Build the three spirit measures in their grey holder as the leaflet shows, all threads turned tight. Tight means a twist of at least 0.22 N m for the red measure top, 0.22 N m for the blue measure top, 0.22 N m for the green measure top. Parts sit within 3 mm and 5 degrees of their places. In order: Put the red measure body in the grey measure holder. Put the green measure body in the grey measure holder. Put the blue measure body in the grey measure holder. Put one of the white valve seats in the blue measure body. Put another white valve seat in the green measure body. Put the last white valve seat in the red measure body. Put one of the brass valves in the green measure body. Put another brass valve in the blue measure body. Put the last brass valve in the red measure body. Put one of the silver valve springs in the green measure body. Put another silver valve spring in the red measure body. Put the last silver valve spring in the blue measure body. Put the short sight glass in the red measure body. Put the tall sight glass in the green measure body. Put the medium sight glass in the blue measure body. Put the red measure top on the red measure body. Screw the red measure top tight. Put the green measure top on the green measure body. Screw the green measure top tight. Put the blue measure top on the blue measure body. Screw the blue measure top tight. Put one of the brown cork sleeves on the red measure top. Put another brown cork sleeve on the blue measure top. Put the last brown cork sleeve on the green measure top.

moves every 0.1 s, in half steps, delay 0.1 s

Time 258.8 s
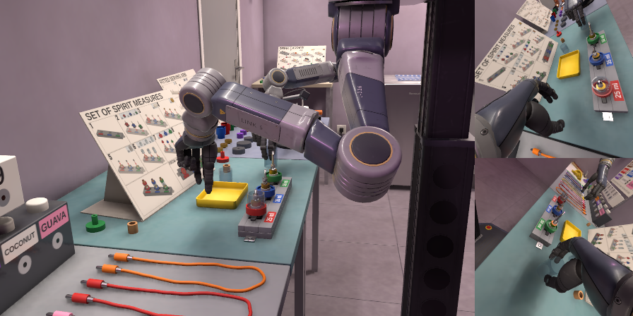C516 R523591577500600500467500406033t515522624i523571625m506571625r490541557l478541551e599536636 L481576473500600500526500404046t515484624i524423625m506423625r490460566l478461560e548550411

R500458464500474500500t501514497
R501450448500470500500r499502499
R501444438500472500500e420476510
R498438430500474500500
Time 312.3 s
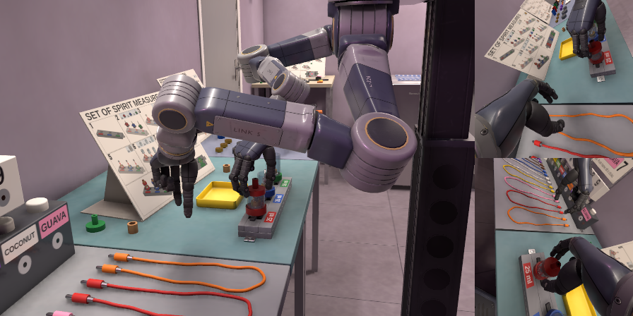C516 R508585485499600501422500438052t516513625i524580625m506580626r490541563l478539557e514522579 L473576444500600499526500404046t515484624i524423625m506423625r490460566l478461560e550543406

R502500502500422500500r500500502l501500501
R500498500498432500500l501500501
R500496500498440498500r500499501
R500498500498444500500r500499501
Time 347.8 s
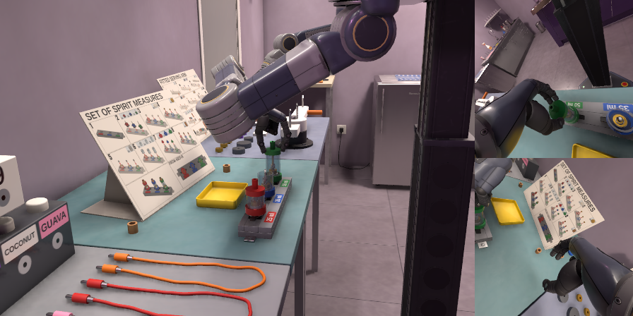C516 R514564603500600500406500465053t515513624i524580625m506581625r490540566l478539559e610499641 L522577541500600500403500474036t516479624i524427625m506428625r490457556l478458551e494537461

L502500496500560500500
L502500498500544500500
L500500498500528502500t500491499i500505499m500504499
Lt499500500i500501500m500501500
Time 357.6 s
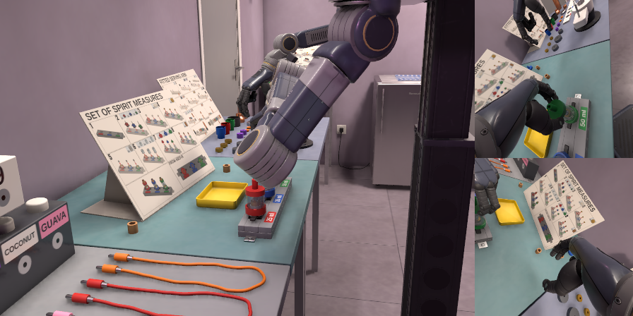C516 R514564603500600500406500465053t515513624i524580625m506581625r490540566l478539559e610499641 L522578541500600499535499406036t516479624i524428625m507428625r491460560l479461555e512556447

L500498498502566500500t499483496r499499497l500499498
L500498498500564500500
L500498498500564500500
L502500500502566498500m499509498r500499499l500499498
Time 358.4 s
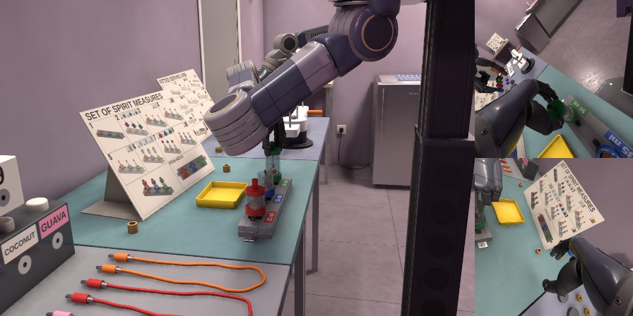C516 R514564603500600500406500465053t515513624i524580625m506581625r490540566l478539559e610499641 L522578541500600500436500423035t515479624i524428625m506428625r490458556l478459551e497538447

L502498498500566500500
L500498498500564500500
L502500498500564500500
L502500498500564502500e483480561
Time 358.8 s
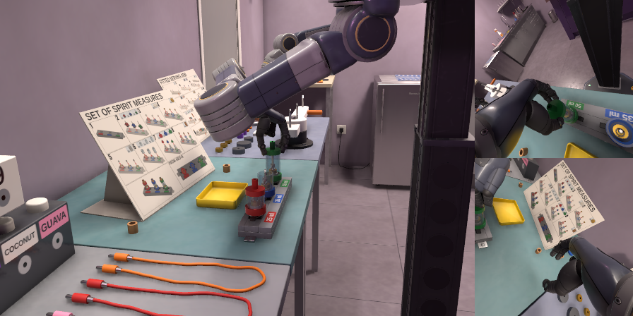C516 R514564603500600500406500465053t515513624i524580625m506581625r490540566l478539559e610499641 L522578541501600500407500463035t515479624i524428625m506428625r490458556l478459551e493535459

L502500498500564502500t499485497i499506499
L500498498500562500500m501508498e487474561
L502498498500552500500
L502498498500536502500t499489498i499505499m500506498
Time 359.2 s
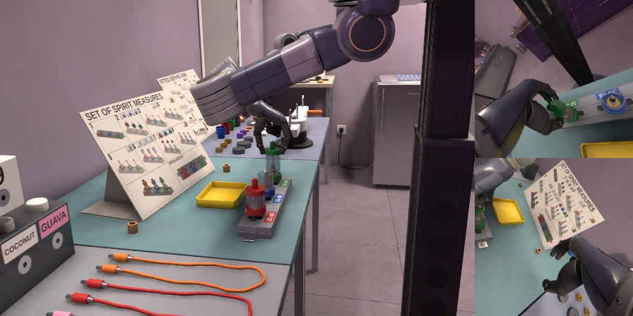C516 R514564603500600500406500465053t515513624i524580625m506581625r490540566l478539559e610499641 L522578541500600500400500508036t515479624i524428625m506428626r490458556l478459551e490530471

L502500498500518502500t500496500i500502500m499502500
Lt500501500i500499500m499499500
L500498496500498500500t500502500i500498500m500498500
L500500496500494500500t500503500i500496500m500496500
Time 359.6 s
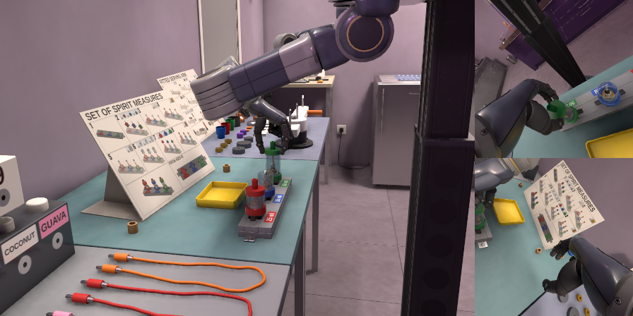C516 R514564603500600500406500465053t515513624i524580625m506581625r490540566l478539559e610499641 L522578541500600500401500516038t515480625i524427625m505427626r490458556l478459551e490529474

L502500498500482500500t500504500i500496500m500496500
L502500498500464500500t500506500i500494500m500494500r500500503l500500503
L502500498500444500500t500504500r500501504l500501503e505514446
L502498498500428500500r500502507l501502506
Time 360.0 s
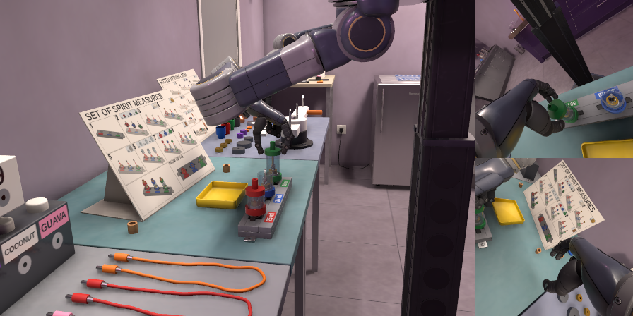C516 R514564603500600500406500465053t515513624i524580625m506581625r490540566l478539559e610499641 L522578541500600499401500489050t515486625i524421625m506420626r490458558l478459553e491532466

L500498496502422502500i499499500r500500504l500501504
L502500496502422500500m501500500r500500504l500500503e522520427
L502500498500422500500r500500502l500500502
L502498498500422500500r500500502
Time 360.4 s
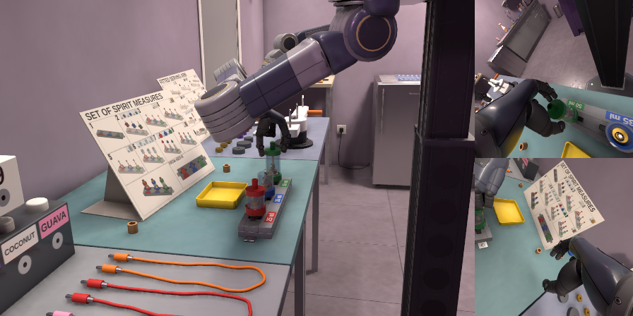C516 R514563603500600500406500465053t515513624i524580625m506581625r490540566l478539559e610499641 L522578541500600499425499434052t515487625i523420625m506420626r490459564l478460557e495536450

L502498498500422500500r500500502
L502498498500420500500r500500502l500500501
L502498498502420500500r500501501
L502500498502422500500r500501501
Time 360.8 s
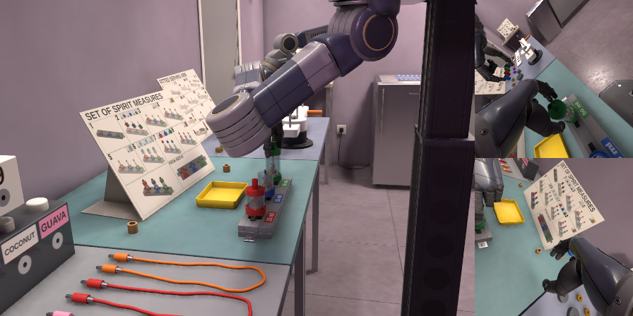C516 R514564603500600500406500465053t515513624i524580625m506581625r490540566l478539559e610499641 L522578541500600499468499405052t515487625i523420625m507420626r490459566l478460558e500539442

L502500498500422500500l501500501
L500500498498420500500
L500500498500420500500
L502500498500420502500e525552555
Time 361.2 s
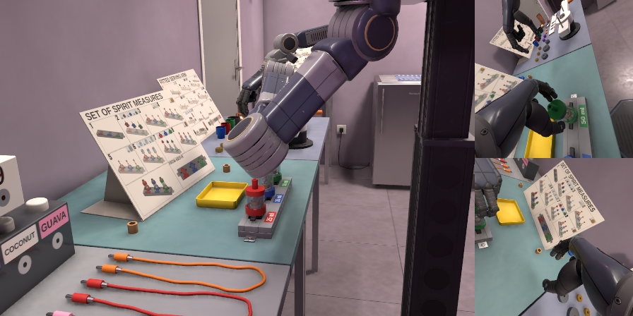C516 R514564603500600500406500465053t515513624i524580625m506581625r490540566l478539559e610499641 L522578541501600501535500406052t515487625i523420625m507420626r490460566l479460559e509552444

L502500498498420502500
L500500498498424500500t500496500i500504500m500505500
L500500498498438500500t500495500i500510500m500506500
L502502496498456502500t500495500i500505500
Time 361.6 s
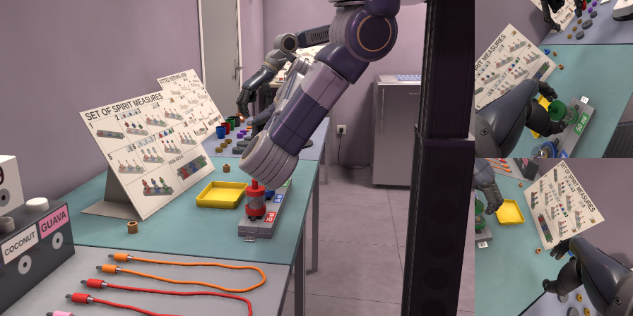C516 R514564603500600500406500465053t515513624i524580625m506581625r490540566l478539559e610499641 L522578541501600501576500435048t515485625i523422625m507422626r490460566l479460559e514560456

L502502496498478502500t500495500i500505500m500506500
L502500496498494500500t500496500i500503500
Lt500499500
L502500498498502500500t501494499m500503499r500500499
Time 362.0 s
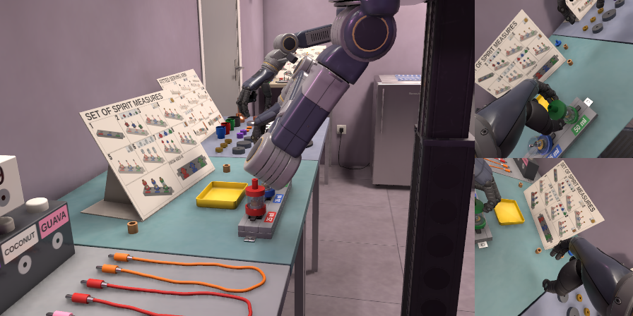C516 R514564603500600500406500465053t515513624i524580625m506581625r490540566l478539559e610499641 L522578540500600500585500447039t515482625i524428625m507428626r490460566l479460559e516563463

Lt501487497i500504499m499505498r500500497l500500497
L502500498500502500500t501481496i499507498m499508497
Lt501483496r500500497
Lt501483496i499510498m500510497r500500497l501500498
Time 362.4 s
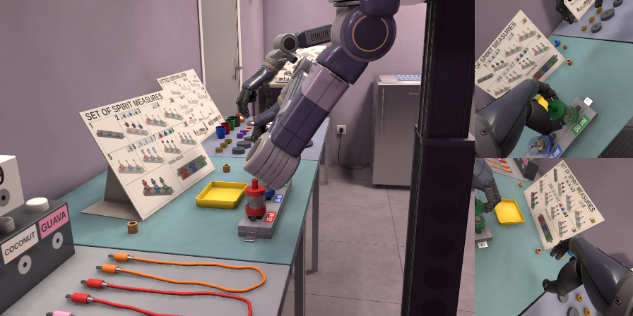C516 R514564603500600500406500465053t515513624i524580625m506581625r490540566l478539559e610499641 L522578541500600500584500446036t515479624i524428625m506428625r490460564l479460557e516563463

L502500498500502500500l501499498
L502500498500514500500r500500497l501499498e489490485
L502500498500528500500r500500497l500500498
L500500496500546500500
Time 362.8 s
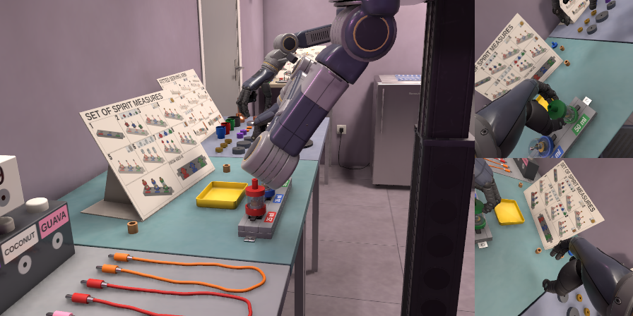C516 R514564603500600500406500465053t515513624i524580625m506581625r490540566l478539559e610499641 L522578541500600500580500440035t515480624i524429625m506429625r491460561l479459555e515562461

L502500496500558500500t501482496r500499497l500500498
L502498498502564500500e475460437
L502498498502566500500
L502500498500564500500r499499499l500499499
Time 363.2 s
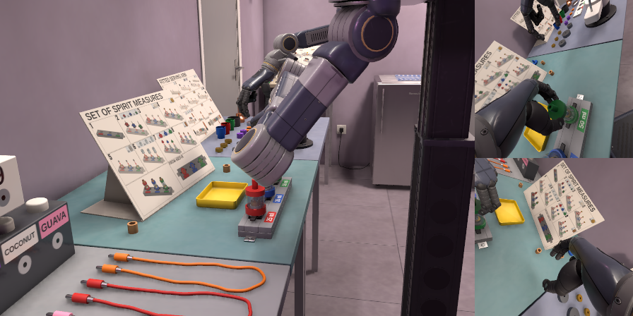C516 R514564603500600500406500465053t515513624i524580625m506581625r490540566l478539559e610499641 L522578541500600500541500409035t515480624i524429625m506429625r491459557l479460552e509553446

L502500498500564500500
L500500498500564498500
L500500498500564498500t500483497m500508498r500499499l500499499
L500498498500566500500
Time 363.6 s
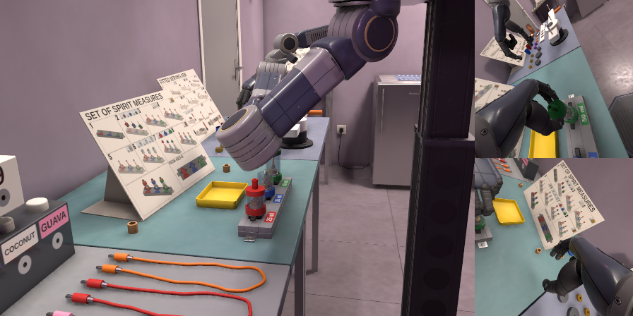C516 R514564603500600500406500465053t515513624i524580625m506581625r490540566l478539559e610499641 L522578541500600499493499400035t515480624i524429625m506429625r490458557l478458552e503542441

L500498498502566500500
L502500498502564498500
L502500498500564500500t500485497i499507499m500507498r500499500
L502500498500566500500t500486497
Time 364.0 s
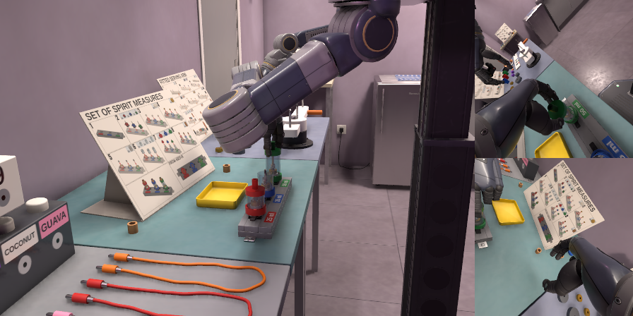C516 R514564603500600500406500465053t515513624i524580625m506581625r490540566l478539559e610499641 L522578541500600500446500416036t515480624i524429625m506429625r490458556l478458551e497536444

L502500498500566500500t500487498m500506498e476482547
L502500498500564500500t500488498i499507499
L500500498500564500500i499506499
L500500498500566500500t499489498m500505499
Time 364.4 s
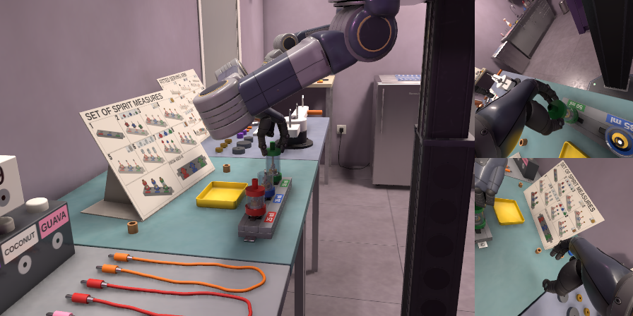C516 R514564603500600500406500465053t515513624i524580625m506581625r490540566l478539559e610499641 L522578541500600500416500446036t515480625i524429625m506429625r490457556l478458551e494534452

L502500498500566502500e483480563
L502500498500564502500
L500500498500562500500
L502500498500550500500e495484550
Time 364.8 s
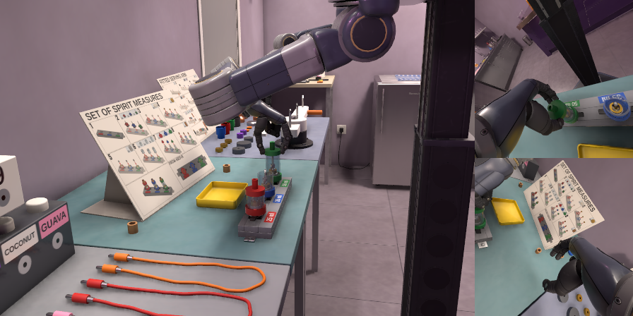C516 R514564603500600500406500465053t515513624i524580625m506581625r490540566l478539559e610499641 L522578541500600500400500494036t514480624i523429626m506428626r490457556l478458551e490530466

L502500498500536502500t500492499i500504499m500504499
L500500496500518502500t500497500i500501500m500501500
Lt500501500i500499500m500499500
L502500498500498500500t500502500i500498500m500498500
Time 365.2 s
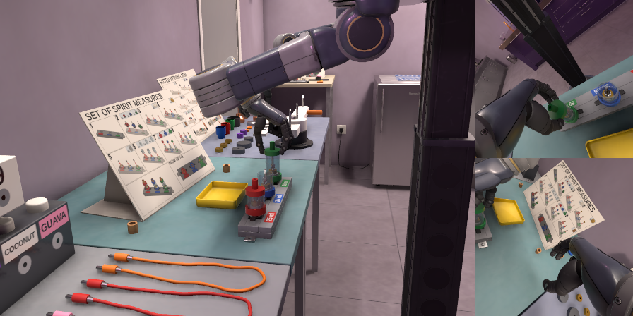C516 R514564603500600500406500465053t515513624i524580625m506581625r490540566l478539559e610499641 L522578541500600500401500516038t515481625i524428626m506428626r490457556l478458551e490528473

L502500498500494500500t500503500i500497500m500497500
L502500498500482500500t500504500i500496500m500496500
L502498498500464500500t500505500i500493500m500493500r500501502l501502502
L502498498500444500500r500502506l500501503e505514444
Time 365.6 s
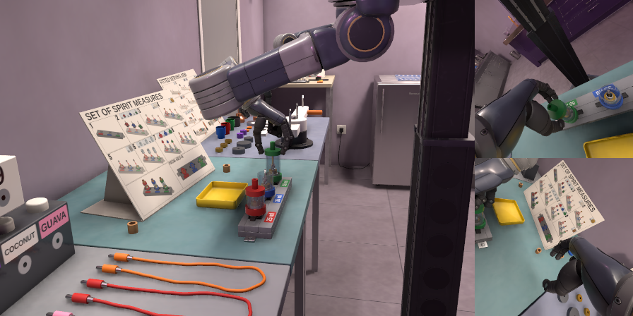C516 R514564603500600500406500465053t515513624i524580625m506581625r490540566l478539559e610499641 L522578541500600499400500506045t514484625i524424626m506424626r490457556l478458551e490528472

L500500496500428500500r500501504l501502506
L502500496502422500500i500499500r500501503l500501503e514516423
L502498498502422502500r500500502
L502498498500422500500l500500502
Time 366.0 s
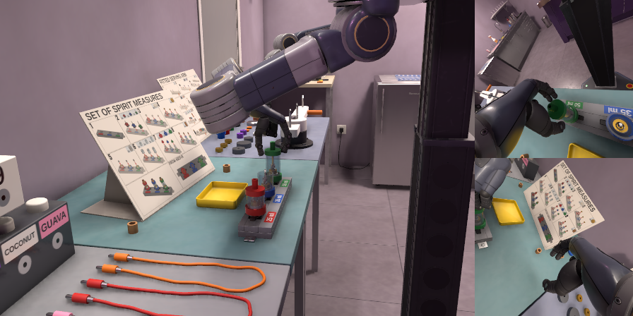C516 R514564603500600500406500465053t515513624i524580625m506581625r490540566l478539559e610499641 L522578541500600500412500453052t514487625i524420626m506419626r490459561l479460556e492532457

L502498498500422500500r500500502
L500500498500422500500r500500502e521508445
L502500498500422500500r500500502l500500502
L502498496500420500500r500500502
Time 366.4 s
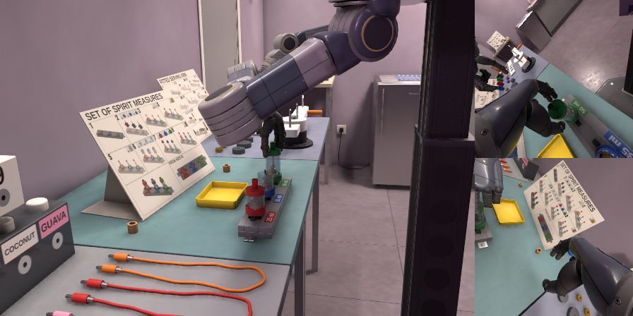C516 R514564603500600500406500465053t515513624i524580625m506581625r490540566l478539559e610499641 L522578541500600499461499408053t514487625i524420626m506419626r490459564l479460558e498535442

L502498498502420500500
L502500498502422500500r500501501l500501501
L502500498500422500500r500501501
L500500498498420500500
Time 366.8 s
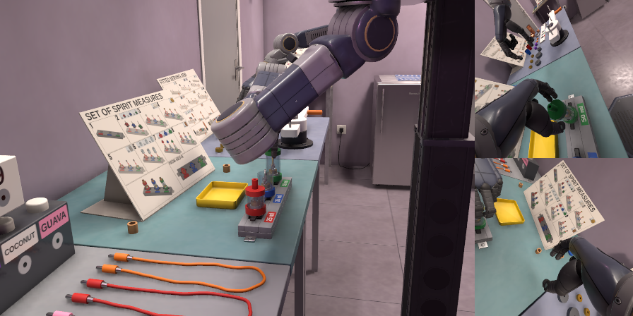C516 R514564603500600500406500465053t515513624i524580625m506581625r490540566l478539559e610499641 L522578541501600500520500402053t514487625i524420626m506419626r490460566l478461560e504545442

L500500498498420502500
L500500498498420502500
L502500498498422500500t501496500i500504500m500505500l501500500
L502502498498436500500t501490500i500510500m500506500
